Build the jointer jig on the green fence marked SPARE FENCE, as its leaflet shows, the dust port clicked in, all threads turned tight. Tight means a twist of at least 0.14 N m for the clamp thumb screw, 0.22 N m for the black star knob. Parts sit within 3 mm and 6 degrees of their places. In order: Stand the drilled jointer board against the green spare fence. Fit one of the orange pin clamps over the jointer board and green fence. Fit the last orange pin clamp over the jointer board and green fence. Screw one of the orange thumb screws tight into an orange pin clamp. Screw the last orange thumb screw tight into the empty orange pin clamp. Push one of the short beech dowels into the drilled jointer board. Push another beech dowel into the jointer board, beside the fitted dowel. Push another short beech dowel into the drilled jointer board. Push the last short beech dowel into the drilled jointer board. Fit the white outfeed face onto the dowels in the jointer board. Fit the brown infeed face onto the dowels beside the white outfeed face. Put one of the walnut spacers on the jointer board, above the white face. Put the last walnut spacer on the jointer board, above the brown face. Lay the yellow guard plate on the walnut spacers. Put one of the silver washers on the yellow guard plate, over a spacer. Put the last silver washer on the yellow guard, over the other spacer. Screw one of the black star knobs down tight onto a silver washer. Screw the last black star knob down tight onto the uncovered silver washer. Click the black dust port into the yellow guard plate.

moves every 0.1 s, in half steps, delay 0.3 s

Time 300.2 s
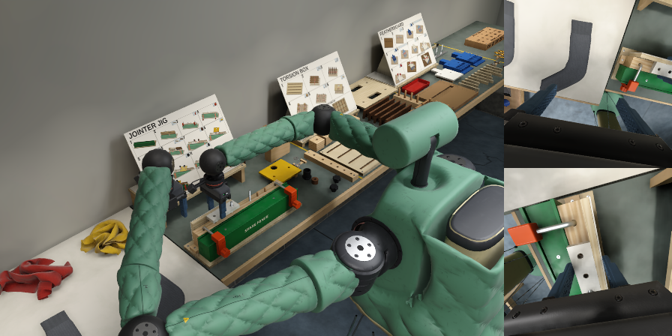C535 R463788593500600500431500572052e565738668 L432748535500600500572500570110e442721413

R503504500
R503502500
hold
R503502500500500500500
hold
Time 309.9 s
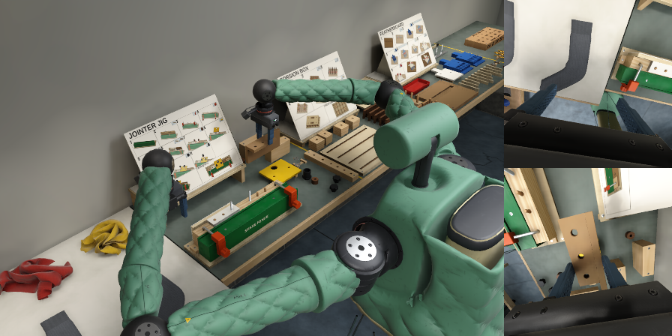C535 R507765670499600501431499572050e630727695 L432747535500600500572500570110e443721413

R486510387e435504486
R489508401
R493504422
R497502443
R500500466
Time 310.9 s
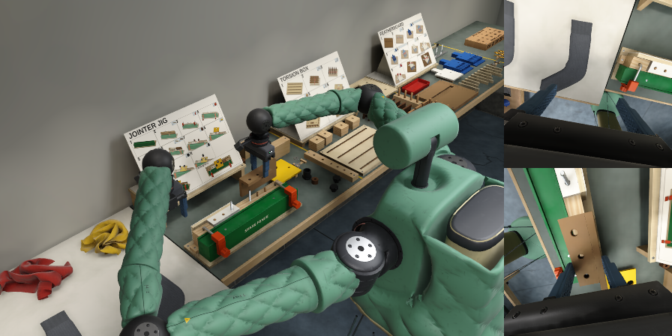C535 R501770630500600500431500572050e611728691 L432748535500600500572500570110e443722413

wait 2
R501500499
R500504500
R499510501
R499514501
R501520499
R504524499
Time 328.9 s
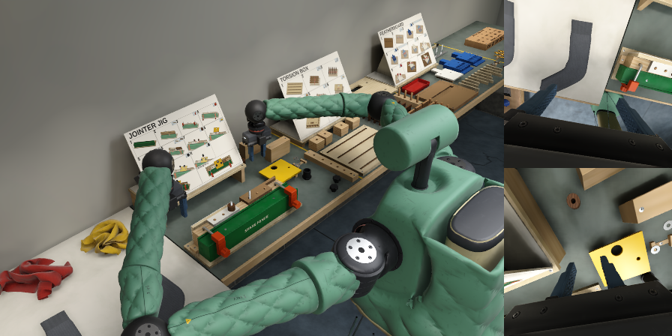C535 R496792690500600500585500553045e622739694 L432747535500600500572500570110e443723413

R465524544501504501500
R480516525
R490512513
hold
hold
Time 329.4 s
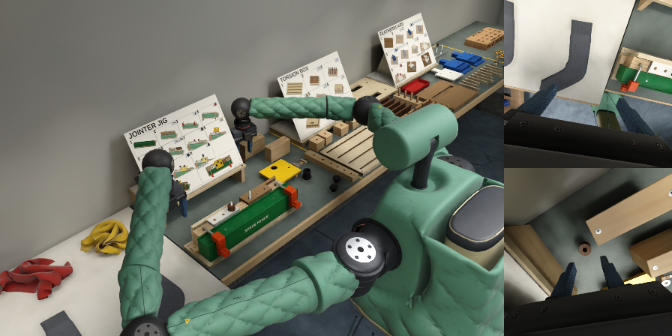C535 R484799707500600500588500548045e610742691 L432748535500600500572500570110e443723413

R501498499
hold
hold
hold
hold
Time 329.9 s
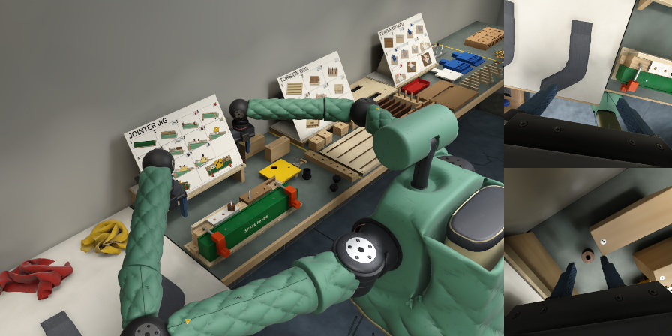C535 R483801708500600501588500548045e609743690 L432748535500600500572500570110e443723413

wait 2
R503504500e482500493 Le496486507
R503512500
R504520499
R504530499
R501526501
R503526500497500500500
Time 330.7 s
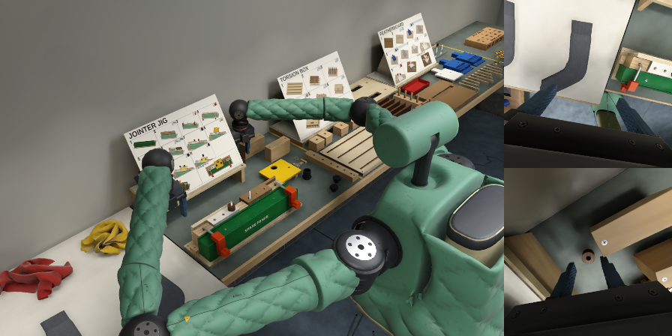C535 R483803708500600501588500548045e609743690 L432748535500600500572500570110e443721412

R504520499
R504512499500500500500
R503502500
hold
R503496500500500500467
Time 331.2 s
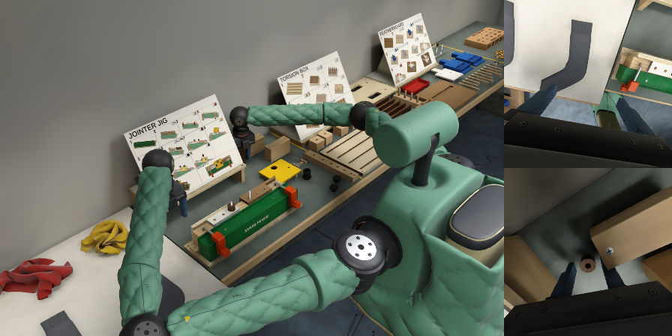C535 R483811708500600499588500548045e609747690 L432748535500600500572500570110e443721412

hold
hold
hold
hold
hold
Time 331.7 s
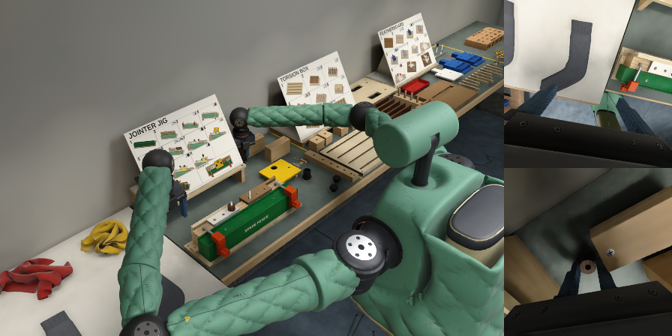C535 R483811708500600500588500548026e608747689 L432748535500600500572500570110e443721412

R503488500
R503478500
R503464500
R503450500
R501432499e483470497
R503420497
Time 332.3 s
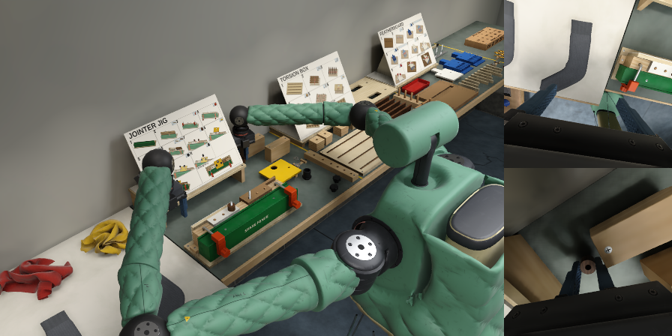C535 R483807708500600500588500548026e609745690 L432748535500600500572500570110e443721412

R510420490
R520428480500498500500
R534438463500496500500
R545452446500496500500e531482509
R557464426500494500500e538488510
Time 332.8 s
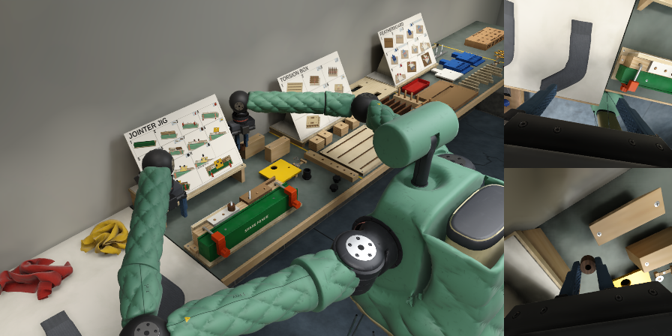C535 R484788706500600500587500549026e611736691 L432748535500600500572500570110e443721412

R565474412499492499500e544496510
R561484402497490500500e535504507
R550488394497490500500e523506503 Le493506513
R531486387499490499500
R516490385499490499500
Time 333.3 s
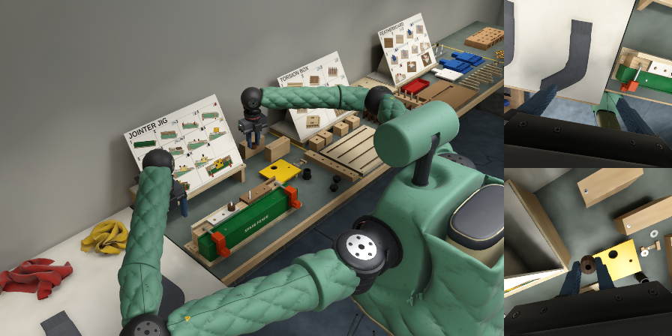C535 R499779686500600501584500555026e625733695 L433748535500600500572500570110e443721412

R494484381499490499500
R482486377499492499500e438496489
R475486376499492501500
R473486377499490501500
R473488383500490500500
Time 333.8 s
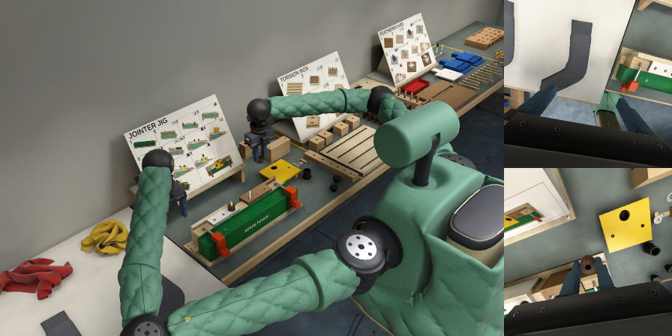C535 R500776654501600501579499562026e620731693 L432748535500600500572500570110e443722413

R476494394500492500500
R482496414497494500500e436502479
R487500436497496500500
R493500459499496501500
R497504475
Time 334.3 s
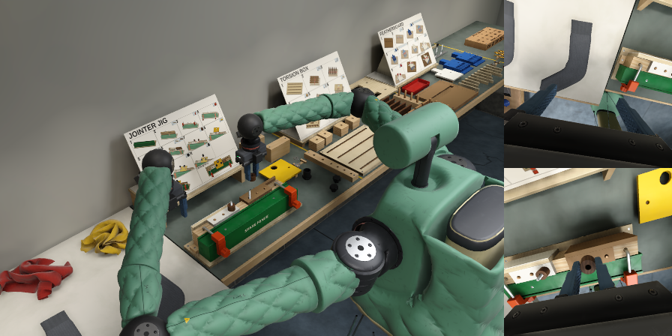C535 R493774624500600500574500568026e602731688 L432748535500600500572500570110e442722413

R501500490
R503498497
hold
hold
hold
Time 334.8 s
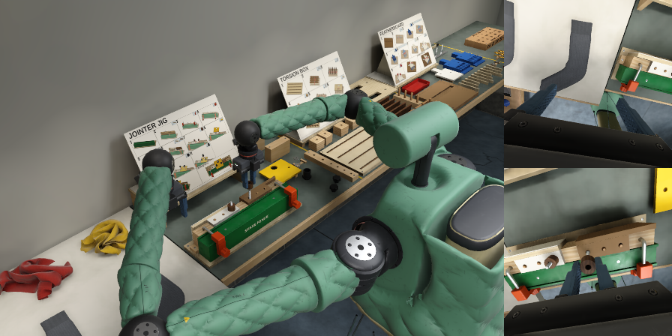C535 R491775618500600500572500569026e597731686 L432748535500600500572500570110e442721413

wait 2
R503500500
R504504499
R504510499503500500500
R503514500
R503516500
R503516500
R504512499
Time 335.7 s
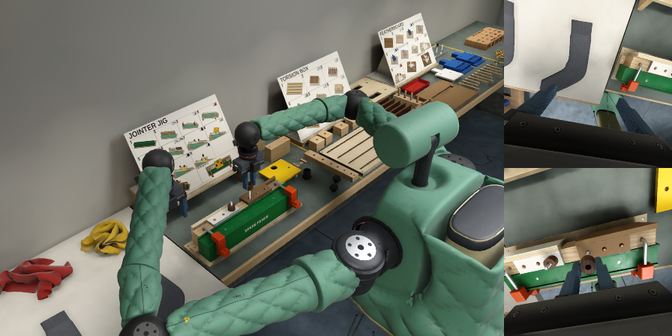C535 R492777618500600501572499569026e597732686 L432748535500600500572500570110e443721413

R504506499
R503502500
hold
hold
hold
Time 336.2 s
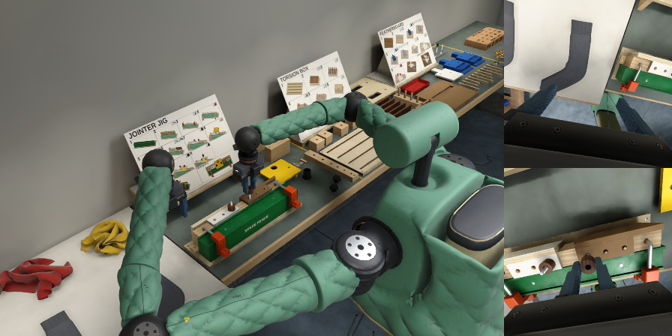C535 R492781618500600501572499569026e597734686 L432748535500600500572500570110e443721413

R503502500
R504508501
R504514501
R503518500
R503520500
R503518500
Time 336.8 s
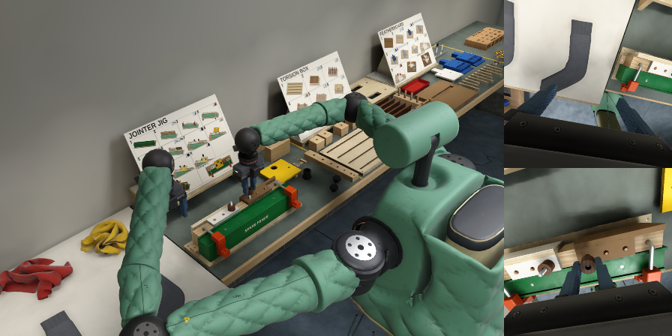C535 R492782618500600501572499569026e597735686 L432748535500600500572500570110e443721413

R503512500
R503506500
hold
hold
R503500500500500500513
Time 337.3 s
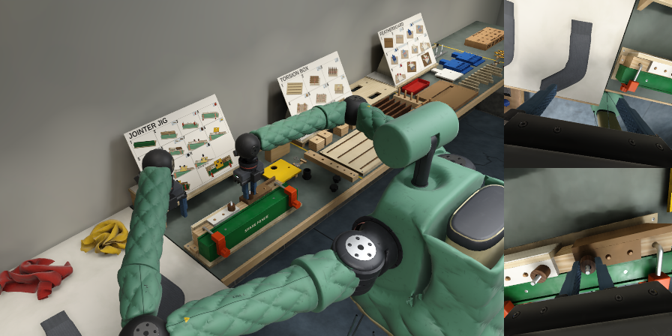C535 R492787618500600501572499569026e598738686 L432748535500600500572500570110e442721413

hold
hold
hold
hold
hold
hold
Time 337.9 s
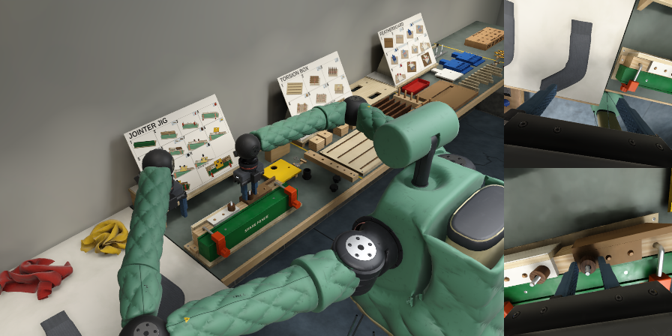C535 R492788618500600501572499569039e598738686 L432748535500600500572500570110e442721413

hold
R503488500
R503478500
R503462500e492482497
R504452501500498500500e492476497
R511448511500490500500e501474501
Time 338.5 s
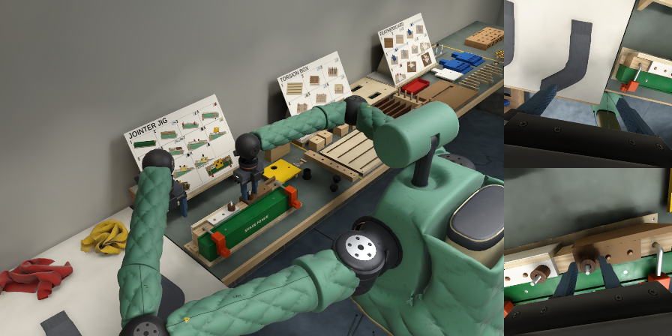C535 R492786618500600501572499569039e597737686 L432748535500600500572500570110e443721413

R518452527500482500540
R528462545500470500540
R537478562500458500540
R548502582500444500540
R555518598500436500535e583516524
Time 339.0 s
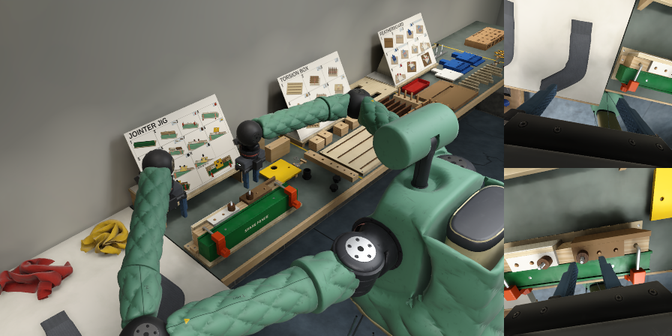C535 R495774624500600501562499578041e603730689 L432748535500600500572500570110e442722413

R561528606500430500500e589518521
R559530605500428500500e585522517
R558536603500426500500e581522513 Le496498507
R558542603500426500500e576522509
R557544599500428500500
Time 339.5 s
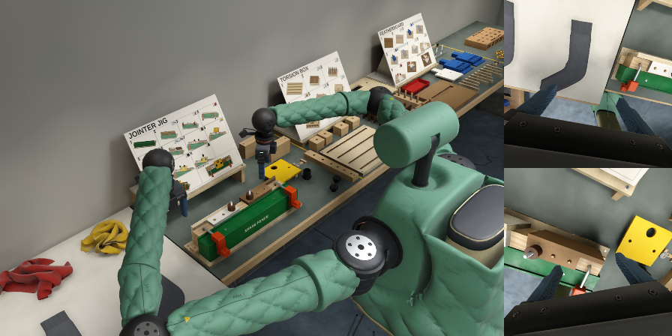C535 R509779650499600500506500600098e627734695 L433747535500600500572500570110e443722413

R551552588501434499500
R544550575503442500500
R534542559501452501500
R524530538500466500500
R516520524500478500500
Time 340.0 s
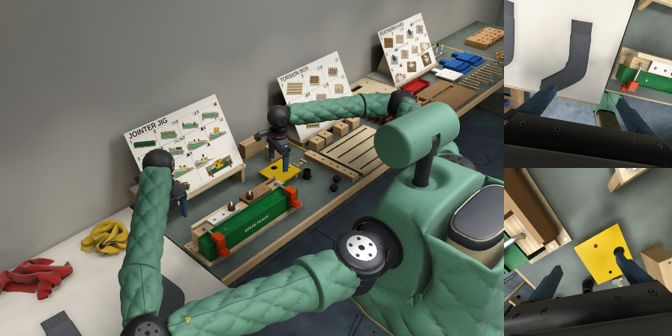C535 R523793675500600500445500584098e648739696 L432748535500600500572500570110e443722413

R508508511
R504500504
hold
hold
hold
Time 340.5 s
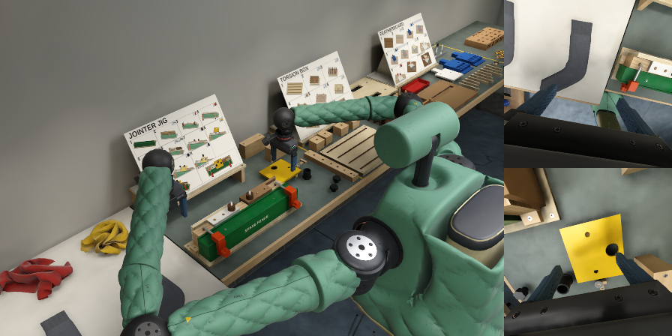C535 R526798681500600500431500572098e652741696 L432748535500600500572500570110e443722413

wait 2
R503502500
R503508500e489500500
R503514500
R501520499
R501528499500498500500
R503530500
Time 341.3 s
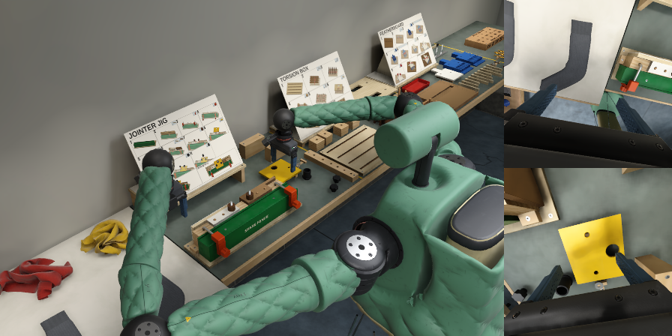C535 R526800681500600500431500573098e652741696 L432748535500600500572500570110e443721413

R503528500
R503520500
R501512499
R503506497
hold
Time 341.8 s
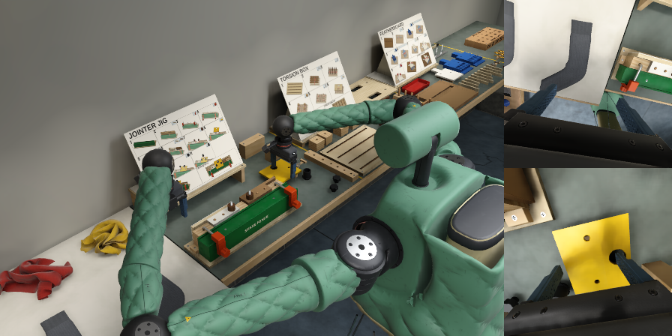C535 R526807681500600500431500572098e652745696 L432748535500600500572500570110e443721413

R503500500
R503498500500500500473
hold
hold
hold
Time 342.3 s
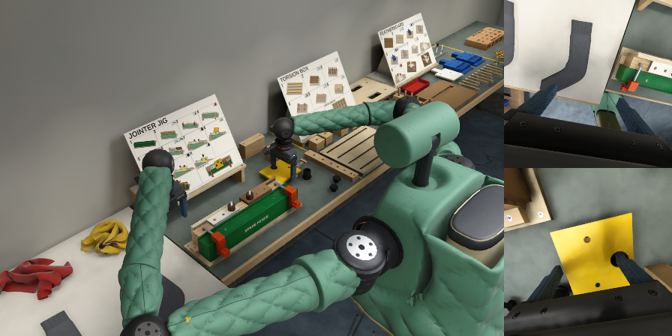C535 R526809681500600500431500572098e652745696 L432748535500600500572500570110e443721413

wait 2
R503488500
R503478500
R503462500
R503448500
R500432497e489470503
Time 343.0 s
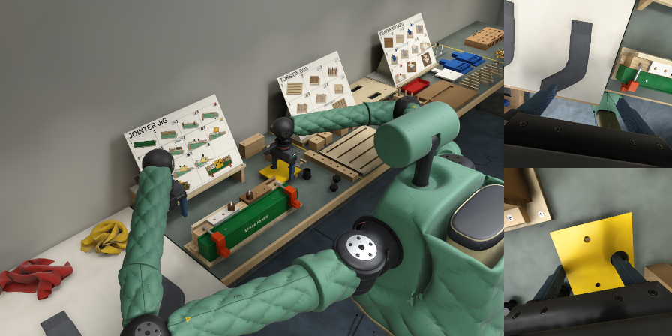C535 R526807681500600500431500572085e652745696 L432748535500600500572500570110e443721413

R496424490
R487422476
R479428459
R468436439
R459450419
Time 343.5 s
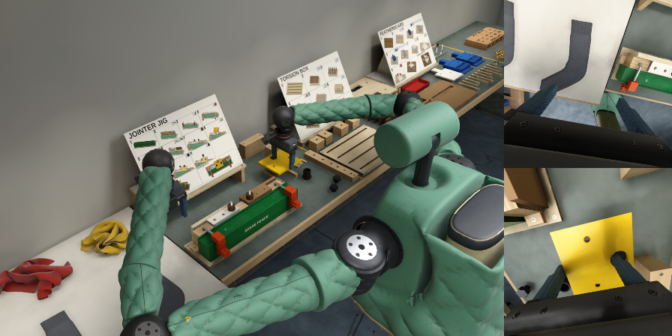C535 R525791679500600500431500572085e650737696 L432748535500600500572500570110e443721412

R451462405e415488494
R445468397e407484491
R441478390e400488487
R442488391
R439488388
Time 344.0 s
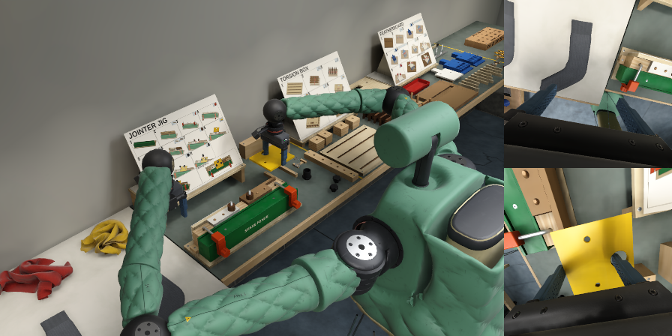C535 R513778659500600500431500572084e631732695 L432747535500600500572500570110e443721412

R442494391
R443496392
R448498400e400498465
R455500412
R463500429
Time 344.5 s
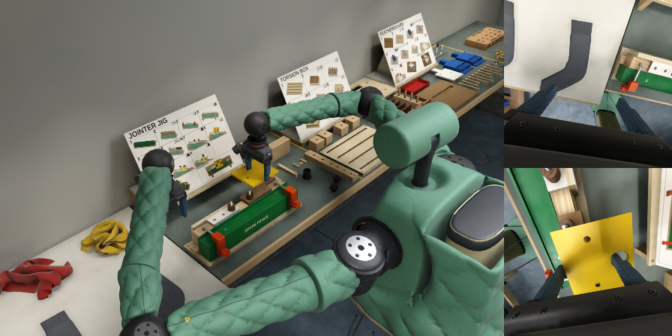C535 R496776629500600500431500572084e604732689 L432748535500600500572500570110e443722413

R476502450
R486498472
R496496487
hold
hold
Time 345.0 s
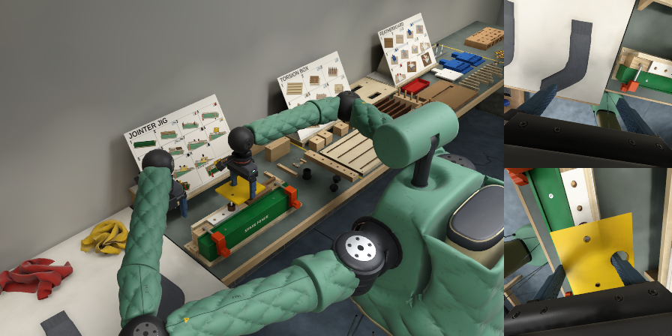C535 R485777610500600500431500572084e588731682 L432748535500600500572500570110e442721413

hold
hold
hold
hold
R503498500
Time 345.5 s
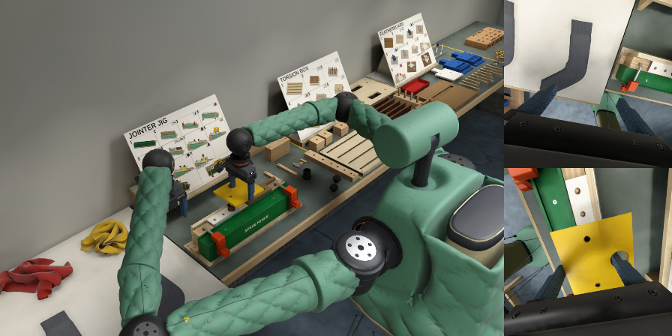C535 R485777608500600500431500572084e587731682 L432748535500600500572500570110e443721413

R503502500
R503504500
R504506501
R504510501
R504514499
R504516499
R503516500
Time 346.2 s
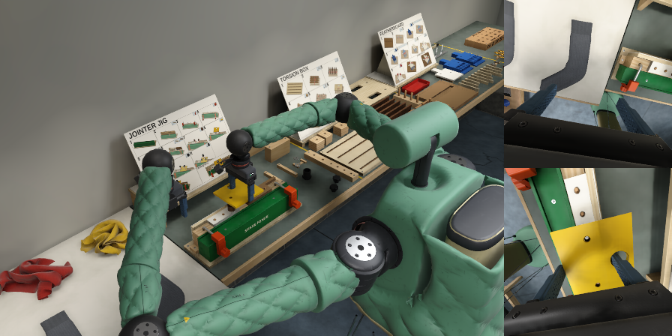C535 R485778609500600500431500572084e588732682 L432748535500600500572500570110e443721413

R503516500
R503510500
R503506500
R503502500
hold
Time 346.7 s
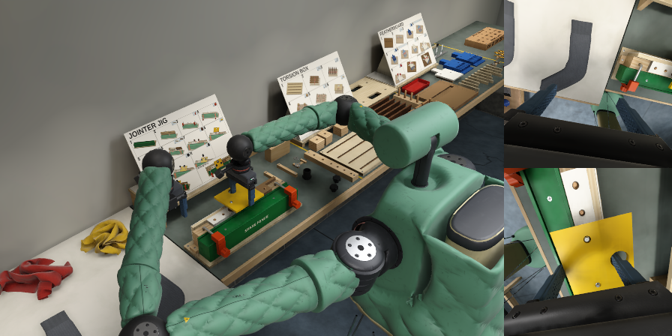C535 R485784609500600500431500572084e588736682 L432748535500600500572500570110e443721413

hold
R503502500500500500512
hold
hold
hold
